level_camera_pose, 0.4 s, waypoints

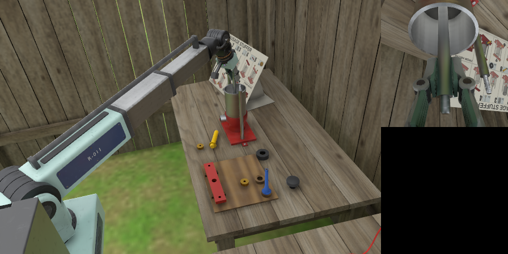R 105 664 1277, 27 90 34, -78 0 62, 15. Base. Camera 936, -7 57 81, 99 13 0
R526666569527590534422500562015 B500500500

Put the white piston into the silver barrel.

R526666569527590533422500562034
